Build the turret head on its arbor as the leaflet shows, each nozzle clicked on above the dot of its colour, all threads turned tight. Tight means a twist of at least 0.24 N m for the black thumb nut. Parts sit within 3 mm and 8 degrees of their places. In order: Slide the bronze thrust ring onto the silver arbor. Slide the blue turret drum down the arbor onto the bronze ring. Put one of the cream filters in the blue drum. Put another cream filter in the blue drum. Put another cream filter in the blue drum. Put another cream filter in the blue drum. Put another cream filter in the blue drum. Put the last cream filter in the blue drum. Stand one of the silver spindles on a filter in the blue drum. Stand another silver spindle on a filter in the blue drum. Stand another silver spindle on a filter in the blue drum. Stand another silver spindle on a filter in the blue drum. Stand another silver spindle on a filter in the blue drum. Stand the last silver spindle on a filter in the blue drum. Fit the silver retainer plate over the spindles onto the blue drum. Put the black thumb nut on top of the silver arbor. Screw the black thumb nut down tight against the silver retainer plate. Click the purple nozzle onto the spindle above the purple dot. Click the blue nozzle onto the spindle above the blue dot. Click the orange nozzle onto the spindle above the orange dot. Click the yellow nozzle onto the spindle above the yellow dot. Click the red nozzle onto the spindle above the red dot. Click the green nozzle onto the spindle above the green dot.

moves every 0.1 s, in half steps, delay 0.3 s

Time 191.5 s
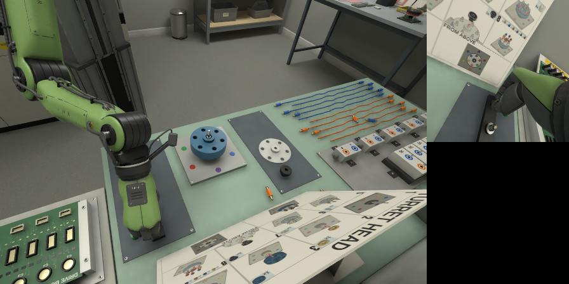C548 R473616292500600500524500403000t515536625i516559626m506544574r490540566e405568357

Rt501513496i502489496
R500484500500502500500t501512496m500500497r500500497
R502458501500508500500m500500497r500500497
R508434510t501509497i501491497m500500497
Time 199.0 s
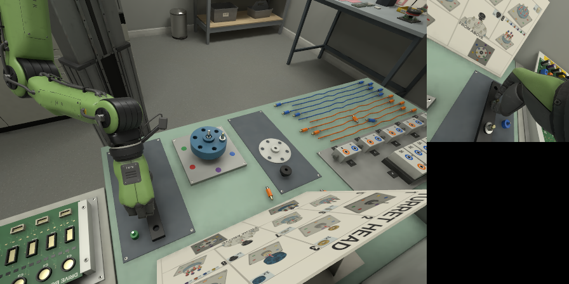C548 R468616303500600500528500404003t515534624i516560625m507544575r490540566e395571362

Rt501507497i501493497m500500498r500500498
Rt501512496i501490496m500500497r500500497
R502486501500502500500i502490496m500500497
R501460503500508500500m500500497r500500497
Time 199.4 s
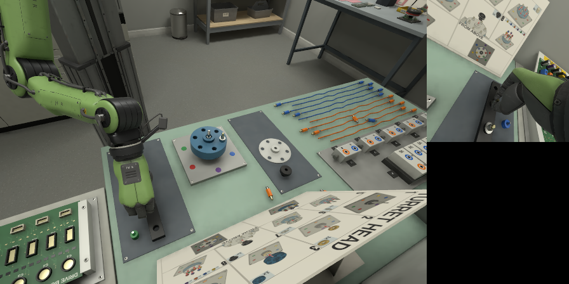C548 R468616303500600500528500404000t515535625i516557626m507544575r490540566e395571362

R506434509500508500500m500500497r500500497
R515416521m500500497
R528420538500494500500t502510497m500500497r500500497
R539438556500478500500
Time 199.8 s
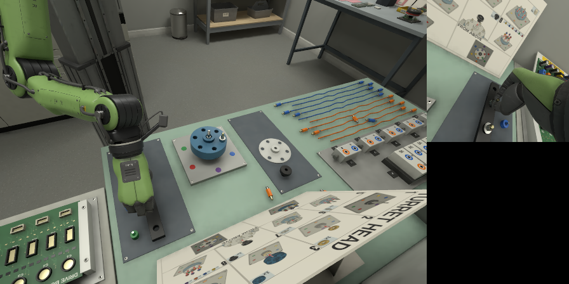C548 R468611304500600500525500403000t515537624i516556625m507544571r490540562e395570360

R549458567500468500500m500500497r500501497
R551474570500462500500
R551484570500462500500m500500497r500501498
R551488570500462500500
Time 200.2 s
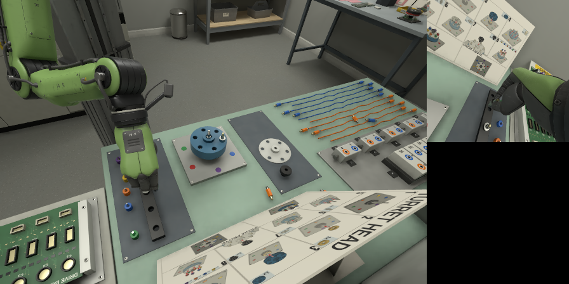C548 R474596313500600500534500406000t515537624i516556625m507544567r490540559e401572363

R550488572500462500500m500501497r500501499
R552486573500462500500
R552486573500462500500
R552486573500462500500
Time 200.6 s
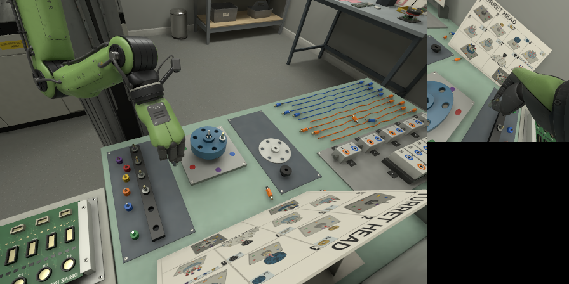C548 R484592327500600500558500418000t515537624i516556625m507544564r490542556e408576372

R553488574500462500500
R552488573500462500500
R552496573502464501500
R552508573502464501500
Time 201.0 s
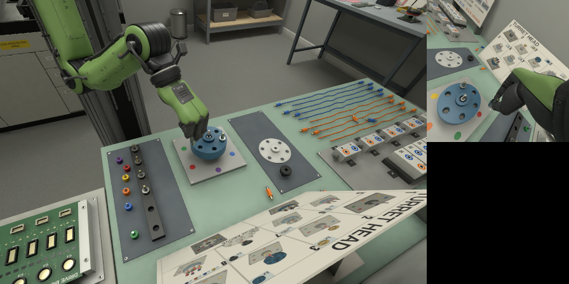C548 R493590340500600499576500435000t515537624i516556625m507545562r490542556e416578381

R544524562501470498500
R528538543501480498500
R512542523
R504530509
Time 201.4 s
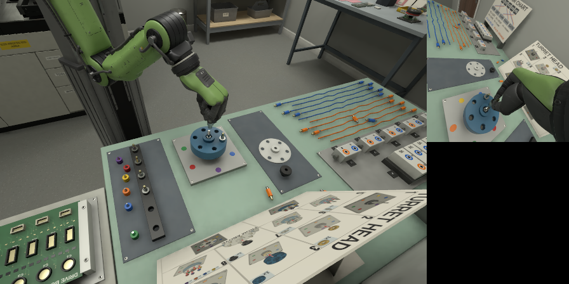C548 R504589354500600500591500458000t515537624i516556625m507545562r490542556e427578393

R501516503
R502506501
hold
hold
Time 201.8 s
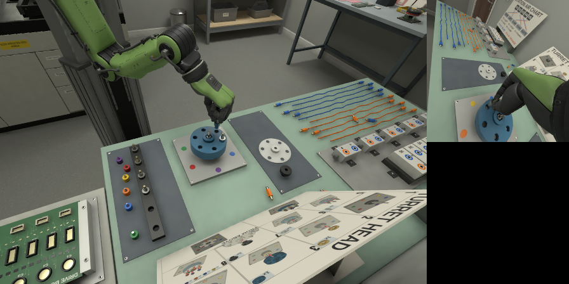C548 R508597360500600500594500466000t515537624i517556625m507545562r490542556e427578399

hold
R500504500t503511497r499501500
R501510498
R500514500
R498518499
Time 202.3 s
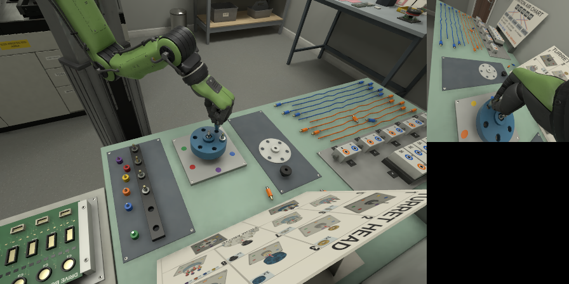C548 R508597360500600500594500466000t515537624i517556625m507545562r490542556e427578399

R498522499
R500520500
R500512500500500500500
R500506500
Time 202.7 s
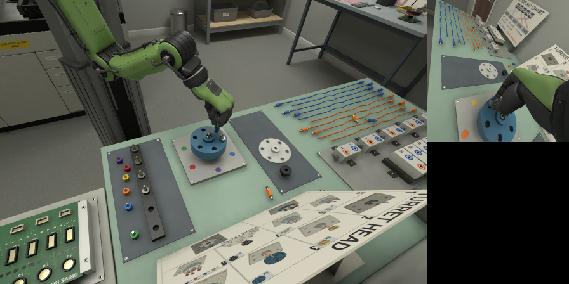C548 R508601360500600500594500466000t516537624i516557625m507545562r489543556e425578400

hold
hold
Rt501508497i501492497
R500502500t500503499i500497499
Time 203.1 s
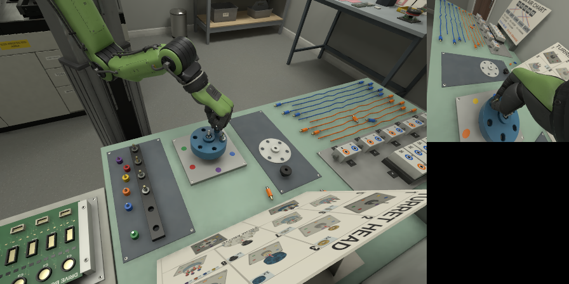C548 R508603360500600500594500465000t516537624i516557625m507545562r489543556e425578400

R500500500t500499500i500501500
R500496500t500498500i500502500
R496476495500502500500t500497500i500503500
R488456488500506500500t501496500i500504500
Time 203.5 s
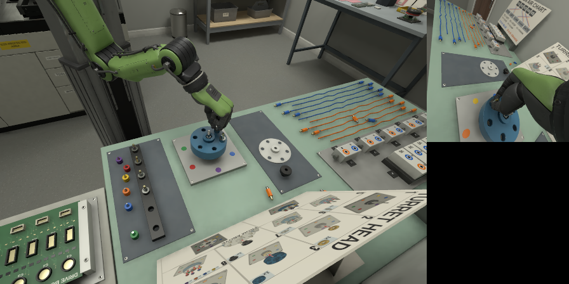C548 R508603360500600500594500465000t516536624i516557625m507545562r489543556e425578400

R471454471500514500500t500497500m500500502r500499501
R455470454500524500500i499502500r500499505
R442490442500532500500t499499500i499501500m500499507r501497507
R434504435500538500500t499499500i499501500m500497506r501498507
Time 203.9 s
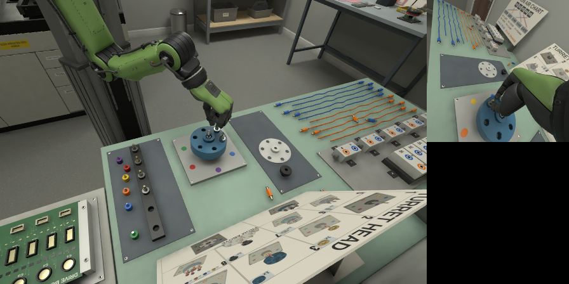C548 R506597359500600500593500463006t516532624i516561625m507545562r489543556e424578397

R433512434500538500500m499499507
R433514434500538500500m499500505r500500503
R433514434500538500500
R434514432500540500500m500500502
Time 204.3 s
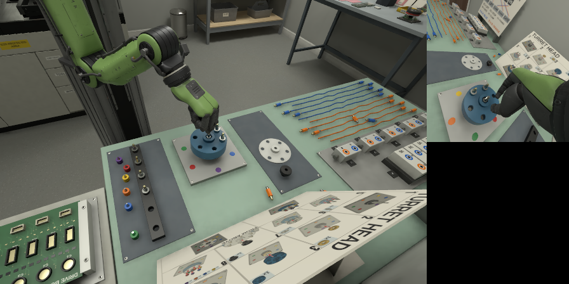C548 R496595348500600500583500445007t515531624i515563625m507544568r490540563e416579389

R435514433500540500500
R436514436499538502500m500500501
R437516438499538502500
R438518440499538502500
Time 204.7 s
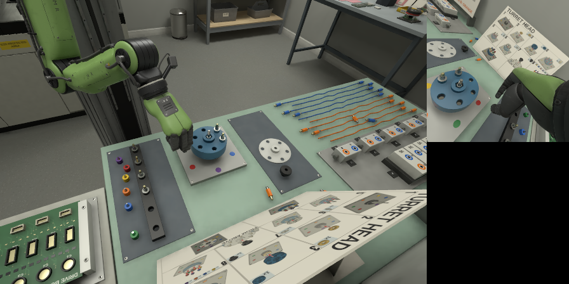C548 R482598335501600500565500424008t515531624i515564625m506543573r490540566e402578378

R445526444499534502500
R454534452500526500500
R469534470500514500500
R485526486
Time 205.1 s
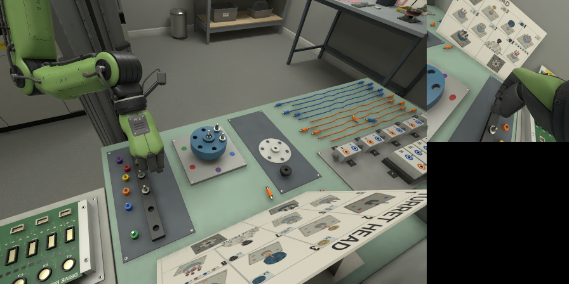C548 R469602322500600500541500409008t515531624i515564625m506543574r490540566e391573368

R494512494
R498504499
hold
hold
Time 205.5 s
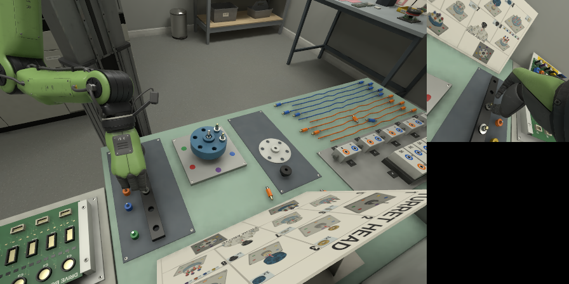C548 R463609315500600500530500405008t515531624i515564625m506543574r490540566e386571365

R502516501500494500500t500498500i500502500
R502532501500490500500
R502536501500490500500t500498500
R502526501500492500500
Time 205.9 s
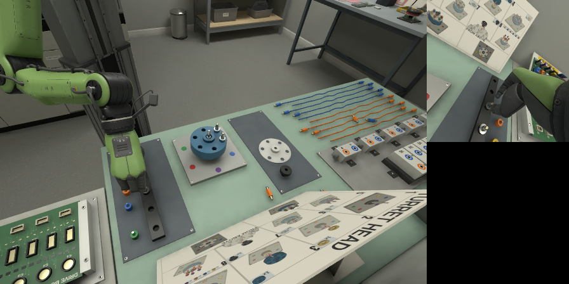C548 R463609315500600500530500405008t515531624i515564625m506543574r490540566e386571365

R502514501
hold
hold
hold
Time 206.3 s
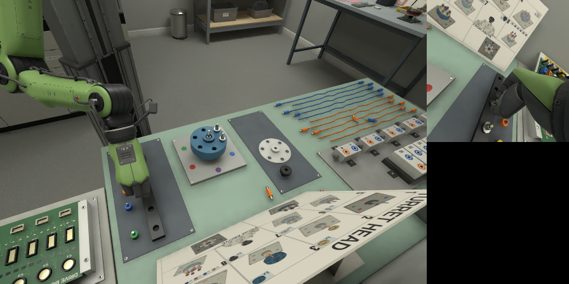C548 R463616315500600500536500407011t515528624i515565625m506543574r490540566e385571367

Rt500505500i500495500
hold
Rt500505500i500495500
Rt500504500i500495500
Rt500504500i501495500
Rt500504500i501495500
